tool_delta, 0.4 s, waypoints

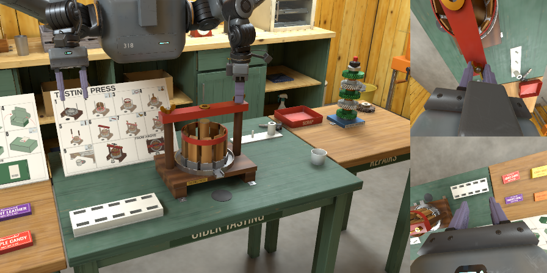R -344 368 1040, 11 94 -32, -94 -1 -35, 47. L 117 467 1307, 0 100 0, 6 0 100, 26. Base. Camera 1518, 0 42 91, 100 -1 0

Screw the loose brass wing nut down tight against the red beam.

R500500500 L500500500500500527497 B500500500
